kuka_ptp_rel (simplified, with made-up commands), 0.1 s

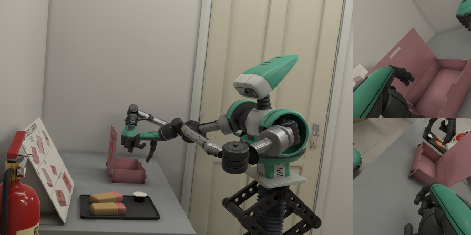R joints 67 35 -16 53 70 -105 -81, 594 -356 61, 0 -5 -100, 14 99 -5, 27, tips 16 17 106, 16 76 108, 6 43 75, -10 40 66, -22 39 60. L joints 81 30 -72 104 33 -59 48, 601 -35 122, 34 -14 -93, -82 45 -36, 74, tips 15 -3 125, 23 -93 126, 6 -91 125, -10 -40 65, -22 -39 59. Torso joints 198. Base. Camera 870 1698 498, -23 -97 -11, -97 22 10

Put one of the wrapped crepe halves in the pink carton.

R: PTP_REL {A1 -0.02, A2 0.01, A3 0.01, A4 0.07, A5 0.01, A6 -0.01, A7 0.04}
R: GRIP(27.0)
L: PTP_REL {A1 0.80, A2 3.62, A3 0.19, A4 -0.73, A5 8.23, A6 2.92, A7 -8.52}
L: GRIP(64.1)
L: SET_thumb({thumb_x 0.0, thumb_y -11.0, thumb_z 0.7})
L: SET_index({index_x 0.0, index_y 5.8, index_z 0.2})
L: SET_middle({middle_x 0.0, middle_y 4.8, middle_z 0.0})
L: SET_ring({ring_x 0.0, ring_y 0.0, ring_z -2.4})
L: SET_little({little_x -1.0, little_y 0.0, little_z -1.4})
